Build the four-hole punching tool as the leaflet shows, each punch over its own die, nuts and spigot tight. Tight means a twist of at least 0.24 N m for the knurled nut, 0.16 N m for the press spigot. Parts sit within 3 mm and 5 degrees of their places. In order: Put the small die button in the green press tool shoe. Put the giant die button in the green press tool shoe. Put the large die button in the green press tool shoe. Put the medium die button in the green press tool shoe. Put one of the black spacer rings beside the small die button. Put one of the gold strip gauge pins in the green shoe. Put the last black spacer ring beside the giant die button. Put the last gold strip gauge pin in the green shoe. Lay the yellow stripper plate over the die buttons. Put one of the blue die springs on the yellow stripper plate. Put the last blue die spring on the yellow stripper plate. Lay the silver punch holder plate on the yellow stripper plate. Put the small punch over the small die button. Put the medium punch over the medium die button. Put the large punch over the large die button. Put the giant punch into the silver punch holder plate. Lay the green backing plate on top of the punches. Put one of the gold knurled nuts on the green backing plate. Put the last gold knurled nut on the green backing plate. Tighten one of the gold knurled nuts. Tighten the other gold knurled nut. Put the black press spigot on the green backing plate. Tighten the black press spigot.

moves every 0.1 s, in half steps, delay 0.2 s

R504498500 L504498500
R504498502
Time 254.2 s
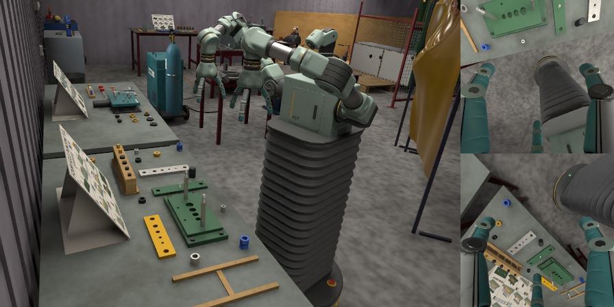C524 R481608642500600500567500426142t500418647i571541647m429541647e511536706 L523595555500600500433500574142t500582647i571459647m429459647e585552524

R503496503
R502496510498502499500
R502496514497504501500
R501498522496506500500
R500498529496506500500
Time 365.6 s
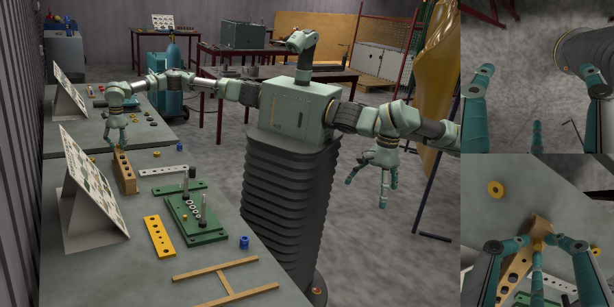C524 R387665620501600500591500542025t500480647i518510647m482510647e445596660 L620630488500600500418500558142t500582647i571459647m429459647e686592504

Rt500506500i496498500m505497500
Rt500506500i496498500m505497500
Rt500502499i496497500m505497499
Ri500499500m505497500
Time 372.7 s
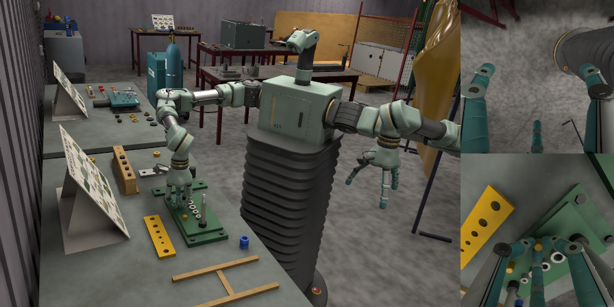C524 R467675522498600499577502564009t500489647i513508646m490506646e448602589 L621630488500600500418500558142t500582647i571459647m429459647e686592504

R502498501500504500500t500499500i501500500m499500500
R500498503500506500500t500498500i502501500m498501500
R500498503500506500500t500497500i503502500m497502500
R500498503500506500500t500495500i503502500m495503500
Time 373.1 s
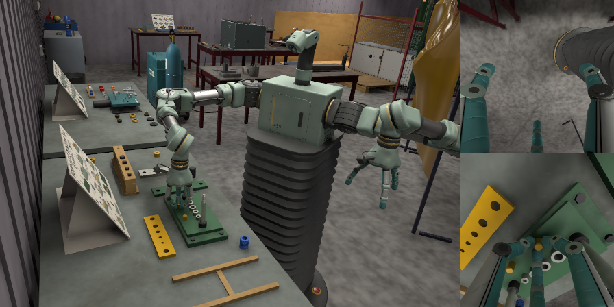C524 R467675522498600499578502563012t500487647i515509647m489506647e448602589 L621630488500600500418500558142t500582647i571459647m429459647e686592504

R500494503500506500500t500495500i504502500m495503500
R500480503i501500500
R500464497t500498499i499499499
R495450471500504500500
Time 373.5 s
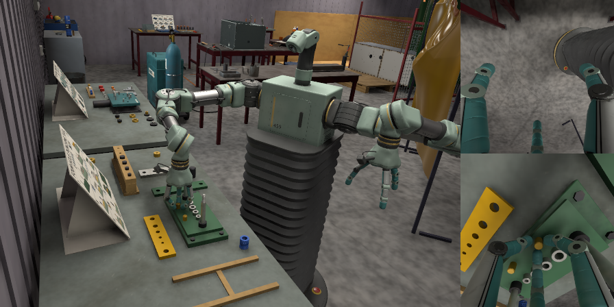C524 R467674522498600499580502560023t500481647i518511647m484509647e448601589 L621630488500600500418500558142t500582647i571459647m429459647e686592504

R490448440500510500500
R483464410501520498500i499499500
R481486393500528497500
R480508390500528497500
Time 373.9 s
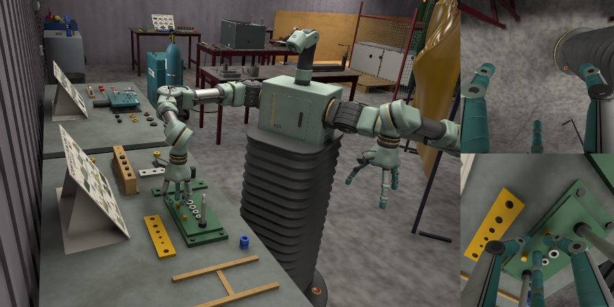C524 R466666513498600500583501555023t500481646i517510646m484510647e452597582 L621630488500600500418500558142t500582647i571459647m429459647e686592504

R482520401498522499500
R488530433500514500500
R493532467499506502500
R497524490
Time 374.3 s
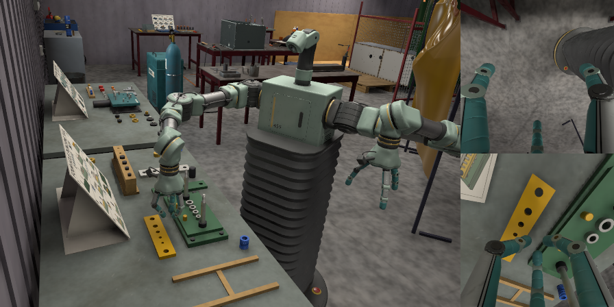C524 R463669495500600501591499542022t500480646i516509646m484510647e464600565 L621630487500600500418500558142t500582647i571459647m429459647e686592504

hold
hold
hold
Rt500498500i499499500m501499500
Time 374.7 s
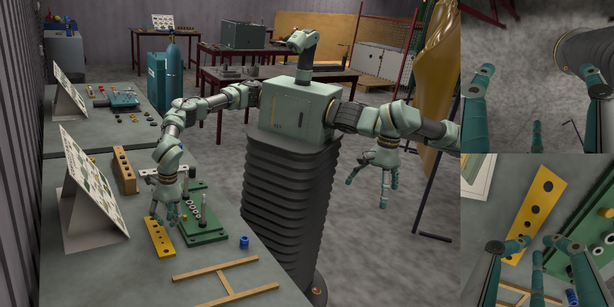C524 R462672493500600500591500542022t500480646i516509646m484510647e466603563 L621630488500600500418500558142t500582647i571459647m429459647e686592504

Rt500495499i497498500m503498500
Rt500491502
Rt500491502i497499500m503498500
Rt500491502i497499500m503498500
Rt500491502i497499500m503498500
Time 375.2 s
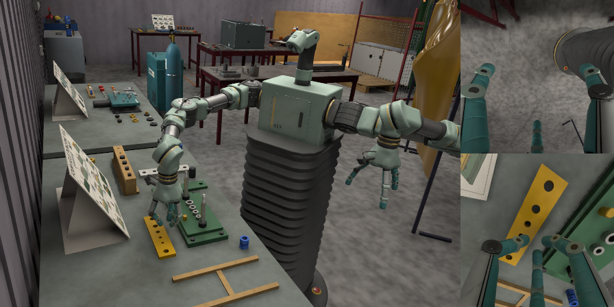C524 R462673493499600500591500542023t500474647i514508646m486508647e466603563 L621630488500600500418500558142t500582647i571459647m429459647e686592504

Rt500491501i497498500m503498500
Rt500490501m502499500
Rt500490501
Rt500490501
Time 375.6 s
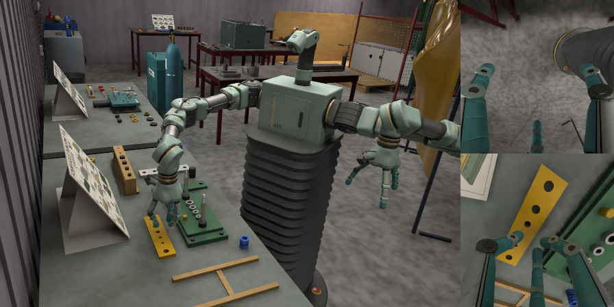C524 R462673493499600500591500542026t500463649i511506647m489506647e466603563 L621630488500600500418500558142t500582647i571459647m429459647e686592504

Rt500490500
Rt500490500
Rt500490499
Rt500490499
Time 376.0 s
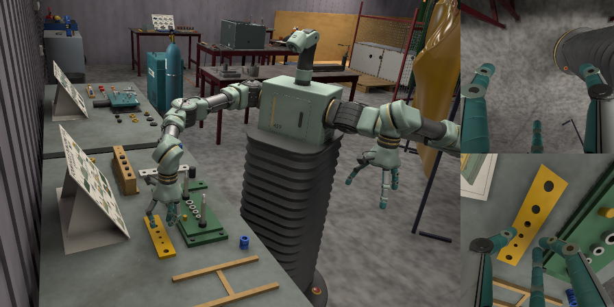C524 R462672493499600500591500542033t500450650i510506646m490506647e466603563 L621630488500600500418500558142t500582647i571459647m429459647e686592504

Rt500491499
Rt500491498
R502496504500498500500t500492498
Rt500493498
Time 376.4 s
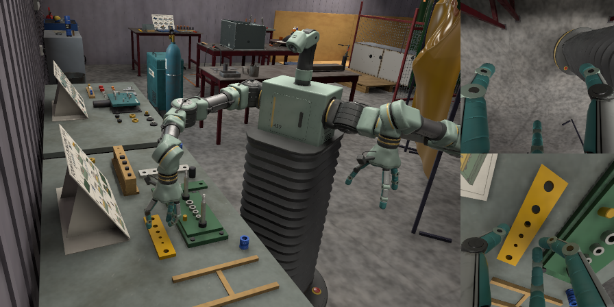C524 R462672493499600500591500542041t500438649i510506646m490506647e466603563 L621630488500600500418500558142t500582647i571459647m429459647e686592504

R502496504500500500500
R500496503
R500496503500500500500
hold
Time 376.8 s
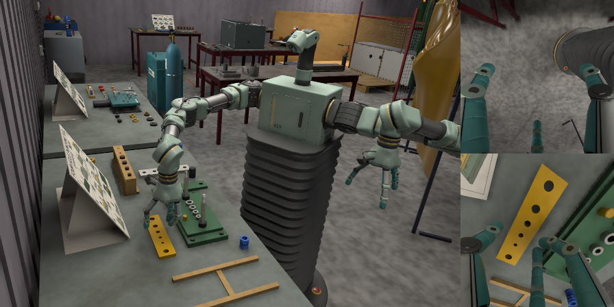C524 R462672493499600500591500542046t500430647i510506646m490506647e466602563 L621630488500600500418500558142t500582647i571459647m429459647e686592504

R500498503
R499506504498502499500
R499516504
R500526503
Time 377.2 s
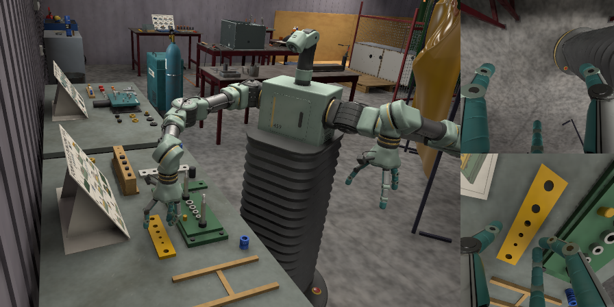C524 R462672493499600500591500542046t500430647i510506646m490506647e466603563 L621630488500600500418500558142t500582647i571459647m429459647e686592504

R503532500
R502536497
R500536500
R499530502
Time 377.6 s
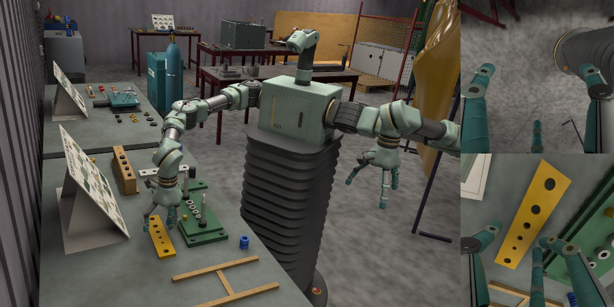C524 R463677493500600500591500542046t500430647i510506646m490506647e468606562 L621630488500600500418500558142t500582647i571459647m429459647e686592504

R500524503
hold
R502504504
hold
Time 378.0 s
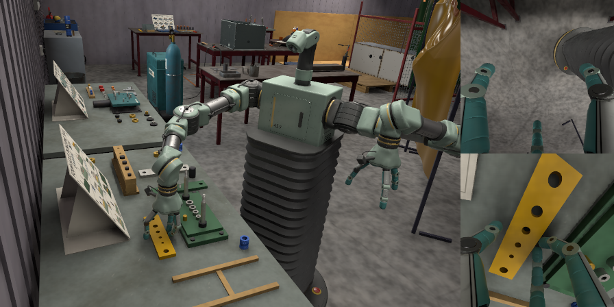C524 R462683492500600500591500542046t500430647i510506646m490506647e469609562 L621630488500600500418500558142t500582647i571459647m429459647e686592504

Rm499500500
hold
Rt500513500i497498500m504498500
Rt500514500i496498500
Rt500513499
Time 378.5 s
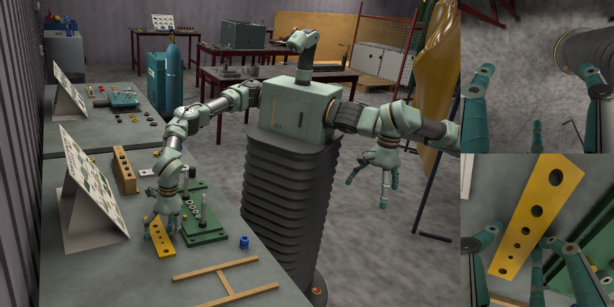C524 R463683492500600500591500542046t500430647i510505646m490505646e469610562 L621630488500600500418500558142t500582647i571459647m429459647e686592504

Rt500504500i496498500m504498500
Rt500510500i493496495m507495495
Rt500524499i479488484m521487484
Rt500538494i469482470m532482470
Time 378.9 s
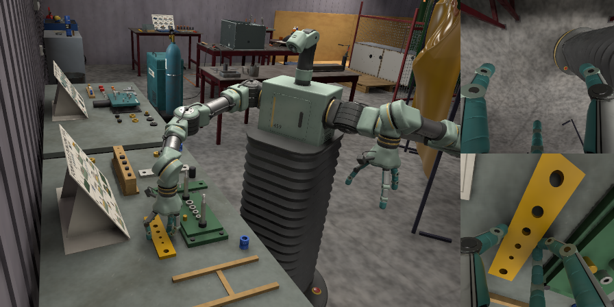C524 R462683492500600500591500542035t500439646i507504647m493504647e469609562 L621630488500600500418500558142t500582647i571459647m429459647e686592504

Rt500541492i467481467m533481466
Rm533480466
Rm533480467
hold
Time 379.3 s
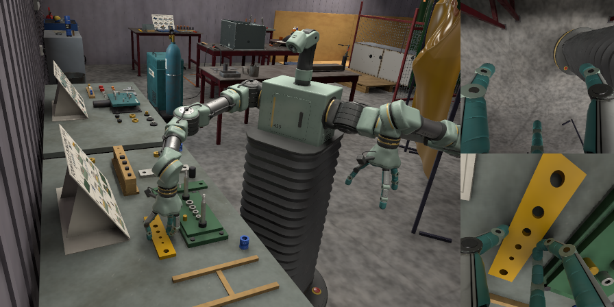C524 R462683492500600500591501542031t500442646i505504645m495504645e469610562 L621630488500600500418500558142t500582647i571459647m429459647e686592504

R504498505501500498500
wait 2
R504484505
R502466504
R500436503
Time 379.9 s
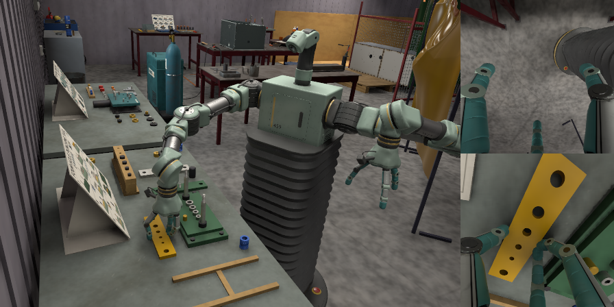C524 R462683492500600500591500542031t500442646i505504645m495504645e469610562 L621630488500600500418500558142t500582647i571459647m429459647e686592504

R498404503
R510380517m533479466
R525376536
R541384556
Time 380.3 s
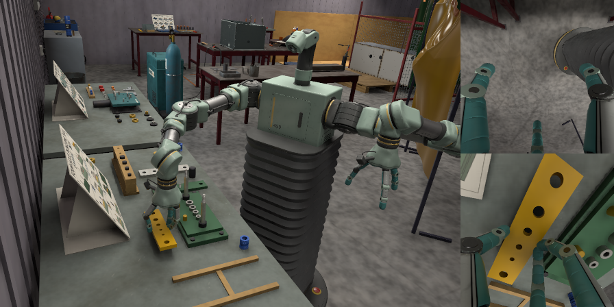C524 R463671493501600501591499542031t500443646i505505645m495505646e466601563 L621630488500600500418500558142t500582647i571459647m429459647e686592504

R552398567
R559410575
R565420577
R567424581
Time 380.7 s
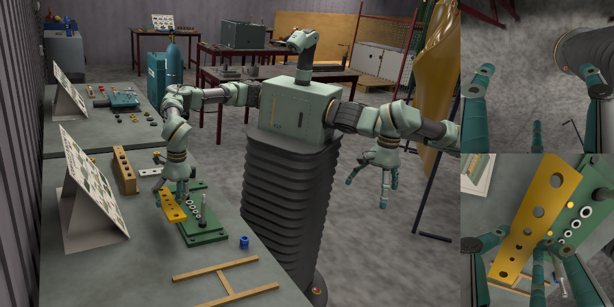C524 R470655501500600500591500542031t500443646i505505645m495505646e460592570 L621630488500600500418500558142t500582647i571459647m429459647e686592504

R567428581
R564436578
R559452572
R540480550
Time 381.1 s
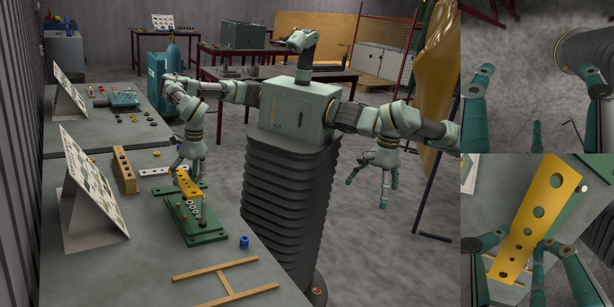C524 R483642517500600500591500542031t500443646i505505645m495505646e454582581 L621630488500600500418500558142t500582647i571459647m429459647e686592504

R519504524
R504512508
hold
hold
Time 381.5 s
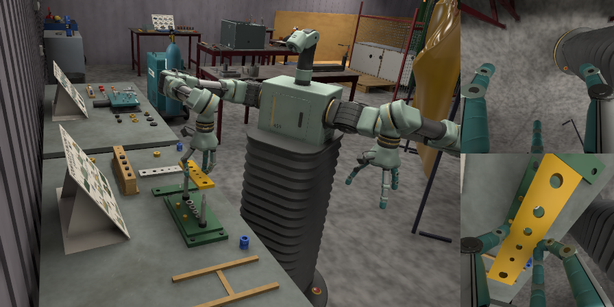C524 R488641523501600500591499542031t500443646i505505645m495505646e452582584 L621630488500600500418500558142t500582647i571459647m429459647e686592504

hold
hold
hold
R501496498504498505500
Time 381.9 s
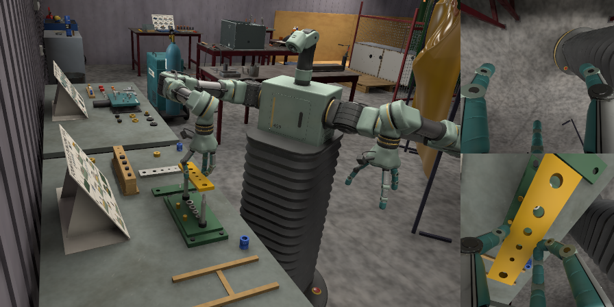C524 R488642523501600501591499542031t500443646i505505645m495505646e452583584 L621630488500600500418500558142t500582647i571459647m429459647e686592504

R500502493507500508500
R503506490508500509500
R502506491507500508500
R501510496505500506500
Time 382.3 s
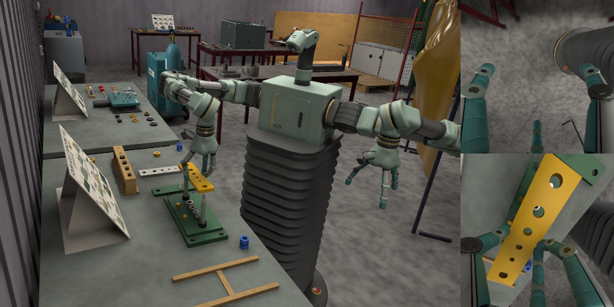C524 R488643521498600504591500542031t500443646i505505645m495505646e454582580 L621630488500600500418500558142t500582647i571459647m429459647e686592504

R497516500
R498526503
R498534503
R498538503
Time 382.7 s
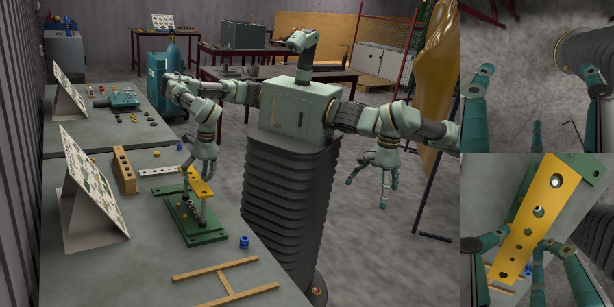C524 R488648520496600507591500542031t500443646i505505645m495505646e455584578 L621630488500600500418500558142t500582647i571459647m429459647e686592504

R498540503
R500540503
R500542503
R502542501
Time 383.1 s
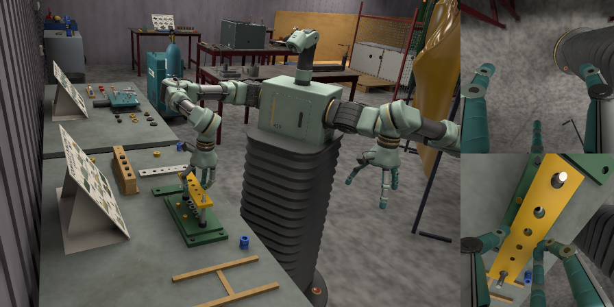C524 R487656521496600507591500542031t500444646i505505645m495505646e455589578 L621630488500600500418500558142t500582647i571459647m429459647e686592504

R502542504
R500540503
R500540503
R500534503
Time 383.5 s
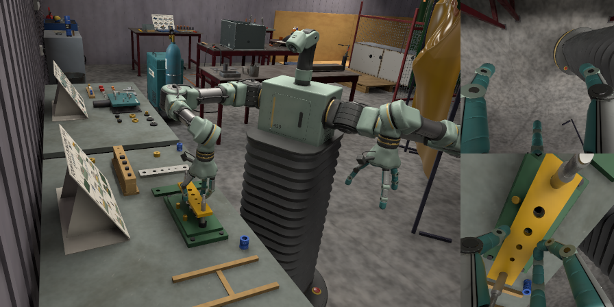C524 R487664520496600507591501542031t500444646i505505645m495505646e455594577 L621630488500600500418500558142t500582647i571459647m429459647e686592504

R502526504
R502510504
hold
hold
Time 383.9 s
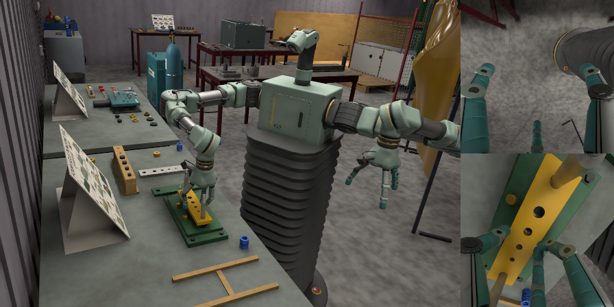C524 R488671520496600507591501542031t500444646i505505645m495505646e455599577 L621630488500600500418500558142t500582647i571459647m429459647e686592504

R500498503t500513500i481487485m519487484
Rt500488499i509503500m491503500
Rt500483498
R499498502500500500500t500482498i509504500m491504500
Rt500496500i511505501m489505501
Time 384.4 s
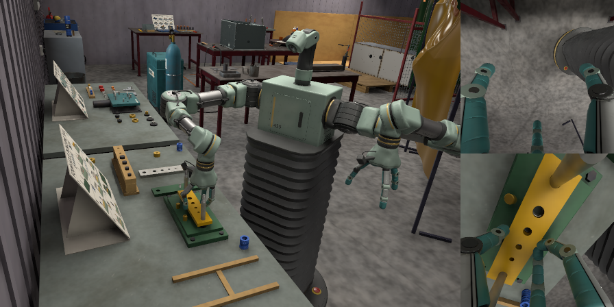C524 R488671521496600507591501542037t500438646i507505645m493505645e455600577 L621630488500600500418500558142t500582647i571459647m429459647e686592504

R499500504t500508501i512506501m488506501
Rt500513501i509505501
Rt500510501i505503501m495503501
hold
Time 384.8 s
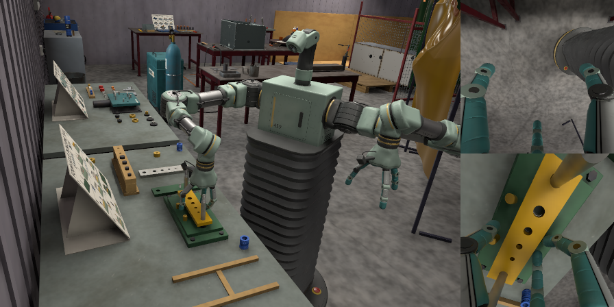C524 R488672520496600507591501542060t500432646i520511646m480511646e455600577 L621630488500600500418500558142t500582647i571459647m429459647e686592504

hold
hold
R502482501t500513500i503502500m497502500
R502462501t500516500
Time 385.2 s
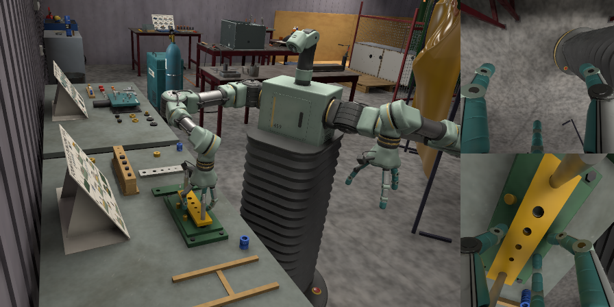C524 R488672521496600507591501542060t500439646i523513646m477513647e455600577 L621630488500600500418500558142t500582647i571459647m429459647e686592504

R502428501t500506500i496498498m505497498
R503402502t500504500i494496498
R505382496t500503499i493496497m507496497
R515382486t500504500i505503501m495503501
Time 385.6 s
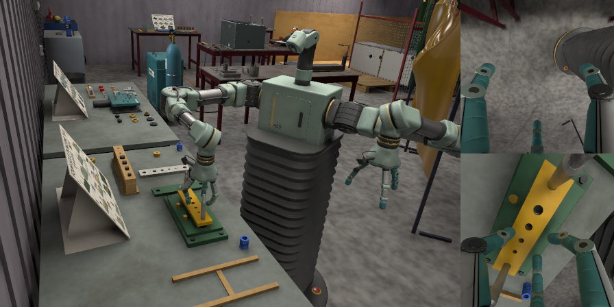C524 R488661520496600507591501542050t500450647i522512645m479512646e455593577 L621630488500600500418500558142t500582647i571459647m429459647e686592504

R539406462498498499500t500511500
R564436438498494499500t500512500
R586466419497492498500t500512500e574496415
R596482412495490496500t500504499i494497498m505497498e584506413
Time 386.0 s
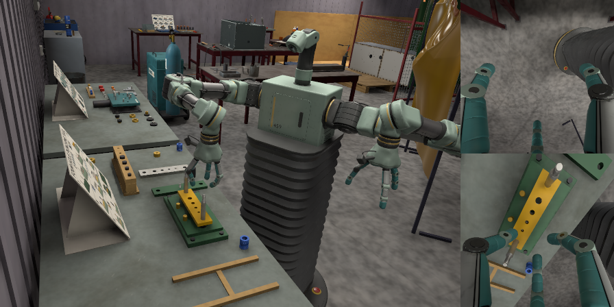C524 R494644514496600506590501543049t500461646i526515646m475514646e461582571 L621630488500600500418500558142t500582647i571459647m429459647e686592504

R600496410494488495500t500514495i479488490m521488490
R600502410492488494500t500502500i500500501m501500500
R596510412492488494500t500510498i492495497m508496497
R587524418492490497500t500497503i512507505m487507505
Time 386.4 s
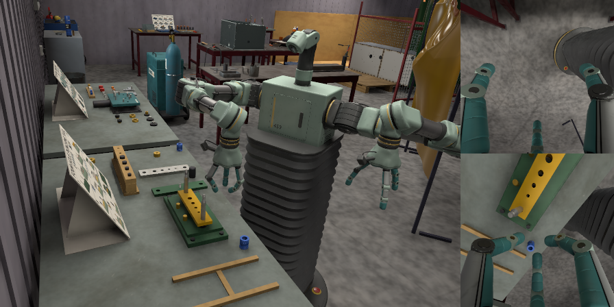C524 R511643497499600503587500549024t500473644i514508641m486508642e476583556 L621630488500600500418500558142t500582647i571459647m429459647e686592504

R567556435i509505503
R543588457
R520606480
R505608496
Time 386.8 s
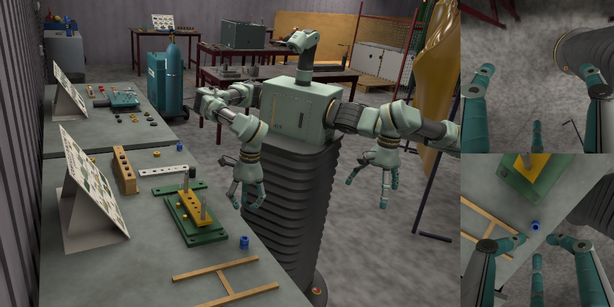C524 R525652484500600501585500553042t500470646i525514646m475514646e491590546 L621630488500600500418500558142t500582647i571459647m429459647e686592503

R499586504498500499500
R500560507
R499530504
hold
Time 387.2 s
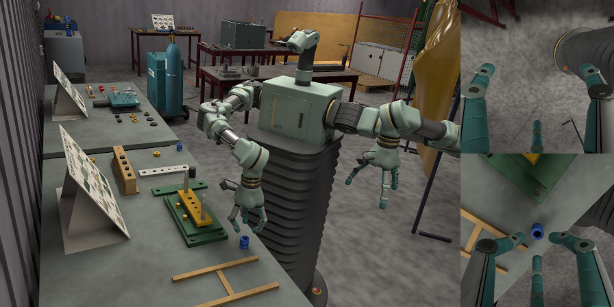C524 R525668483500600500585500553044t500470647i526515647m474515646e492601545 L621630488500600500418500558142t500582647i571459647m429459647e686592503

hold
hold
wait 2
R500504503
R500514503
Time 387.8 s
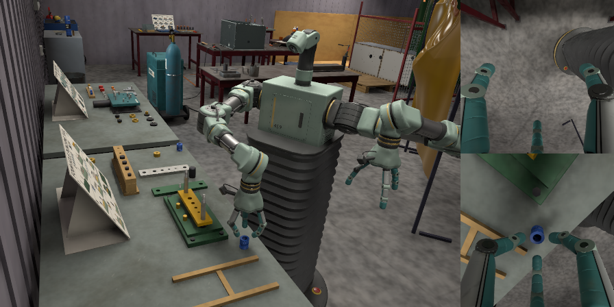C524 R525670483500600500585500553044t500470647i526515647m474515646e492602545 L621630488500600500418500558142t500582647i571459647m429459647e686592504

R500528503
R499536502
R498534503
R498528503
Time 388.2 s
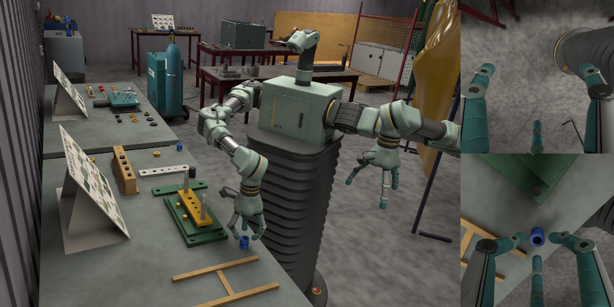C524 R525675483500600500585500553044t500470647i526515647m474515646e492605545 L621630488500600500418500558142t500582647i571459647m429459647e686592503

R499516504
hold
hold
hold
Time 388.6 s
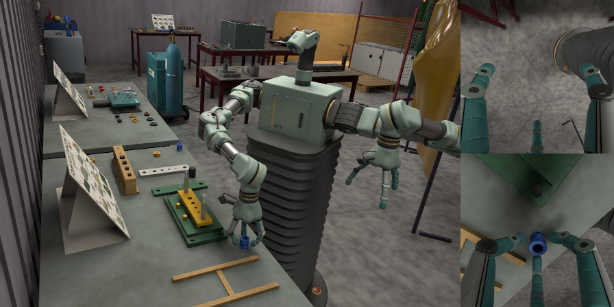C524 R525679483500600500585500553044t500470647i526515647m474515646e493608545 L621630488500600500418500558142t500582647i571459647m429459647e686592503

Rt500504500i496498500m503498500
Rt500505500m504498500
Rt500505500i495497500m504498500
Rt500505500i495497500m504498500
Rt500505500i495497500m504498500
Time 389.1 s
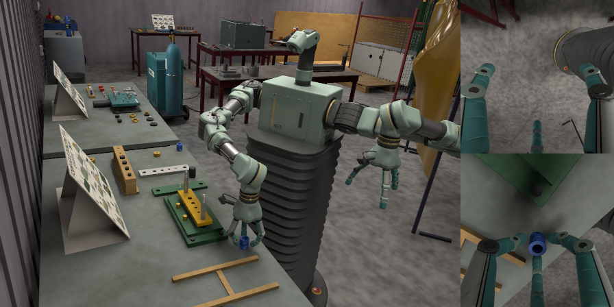C524 R525679483500600500585500553038t500474647i523514647m476513646e493608545 L621630488500600500418500558142t500582647i571459647m429459647e686592503

Rt500505500i495497500m504498500
Rt500505500i495497500m504498500
Rt500505500i498499500m504498500
Rt500501499i498499499m501499499
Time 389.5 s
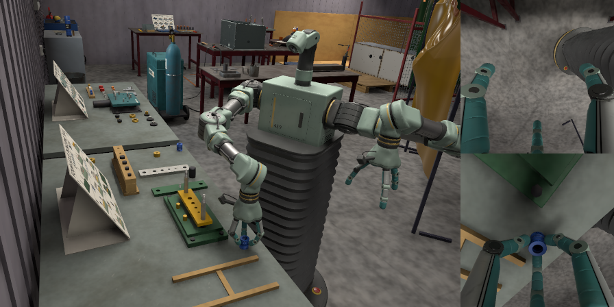C524 R525679483500600500585500553027t500479647i518511647m480511647e493608545 L621630488500600500418500558142t500582647i571459647m429459647e686592503

Rt500505497i492495496m506496497
Rt500509495i487492493m511493494
Rt500508497i489493495m510495496
hold
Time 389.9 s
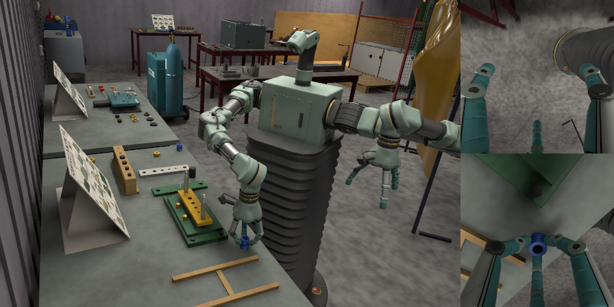C524 R525679483500600500585500553024t500481646i517510647m481510646e493608545 L621630488500600500418500558142t500582647i571459647m429459647e686592503

hold
R498484503
R498466503
R498438503
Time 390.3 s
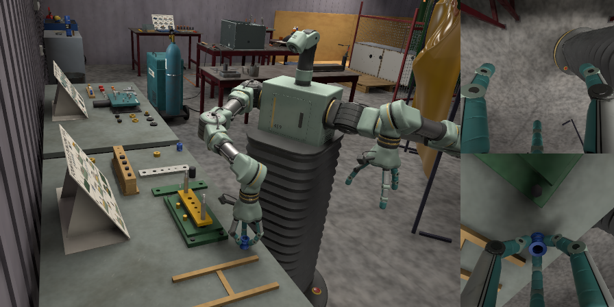C524 R525678483500600500585500553024t500481646i517510647m482510646e493607545 L621630488500600500418500558142t500582647i571459647m429459647e686592504

R495414506
R484398511500498500500
R468394519
R447398527500496500500
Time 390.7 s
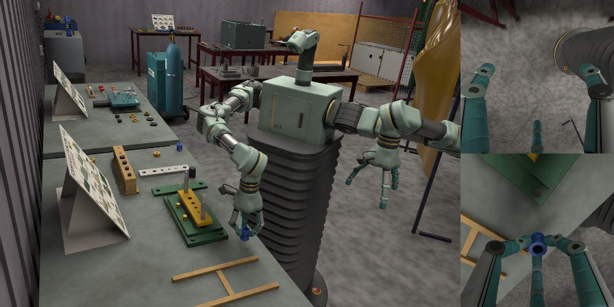C524 R524666484500600500585500553024t500481646i517510647m482510646e490599546 L621630488500600500418500558142t500582647i571459647m429459647e686592503

R428406536500492500500
R414416541500488500500
R412424544500486500500
R411428541500486500500e445456549
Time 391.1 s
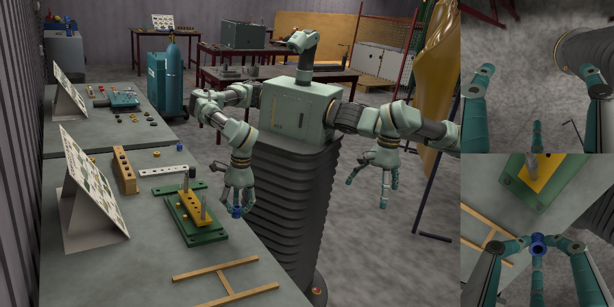C524 R513649489500600500582500557024t500481646i517510647m482510646e481587552 L621630488500600500418500558142t500582647i571459647m429459647e686592503

R414432541502488501500e453462545
R418448539502490501500
R427472537
R448500526500496500500
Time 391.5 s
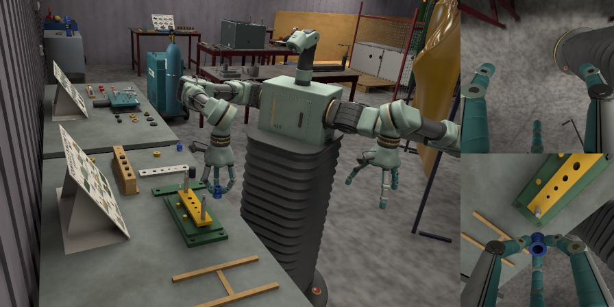C524 R497637496500600500578500563024t500481646i517510647m482510646e471579561 L621630488500600500418500558142t500582647i571459647m429459647e686592504

R474518515
R492518504
hold
R502500501
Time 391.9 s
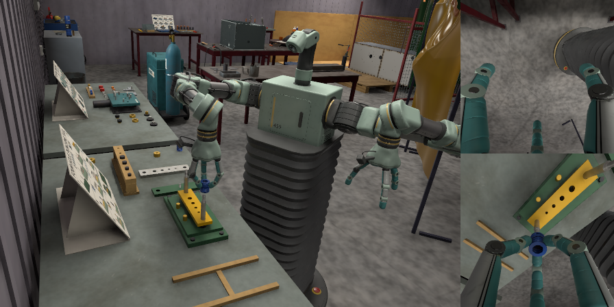C524 R491639499500600500577500564024t500481646i517510647m482510646e467580565 L621630488500600500418500558142t500582647i571459647m429459647e686592504

hold
hold
hold
hold
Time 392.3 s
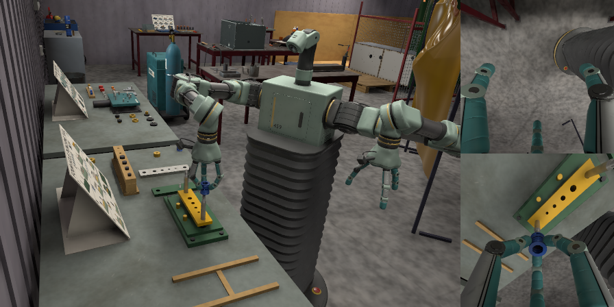C524 R491639498500600500577500564024t500481646i517510647m482510646e467580565 L621630488500600500418500558142t500582647i571459647m429459647e686592504

R498504503
R496514502503500500500
R495532504
R496546505
